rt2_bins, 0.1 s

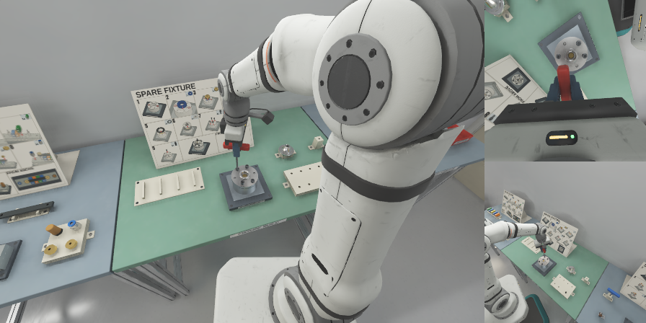R 445 164 1025, 0 0 -100, -99 16 0, 17. Camera 1 150 1489, 65 0 -76, 0 -100 0

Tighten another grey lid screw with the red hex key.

0 128 128 128 128 127 173 254
